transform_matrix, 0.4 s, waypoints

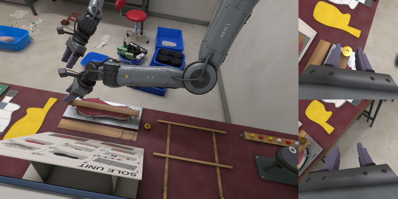R 483 -220 112, 70 0 -72, 0 -100 0, 47. L 558 -35 98, 58 -41 -71, -58 -82 0, 40. Base. Camera 580 458 646, -44 -39 -81, -76 64 10
right matrix: 0.717 0.001 0.697 0.483 -0.001 -1.000 0.002 -0.220 0.697 -0.002 -0.717 0.112; gripper: 0.047
left matrix: 0.578 -0.577 0.577 0.558 -0.407 -0.817 -0.410 -0.035 0.708 0.002 -0.706 0.098; gripper: 0.040
base: 0.000 0.000 0.000

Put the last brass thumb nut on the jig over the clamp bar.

left matrix: 0.637 -0.468 0.613 0.445 -0.339 -0.884 -0.323 0.065 0.693 -0.002 -0.721 0.110; gripper: 0.048
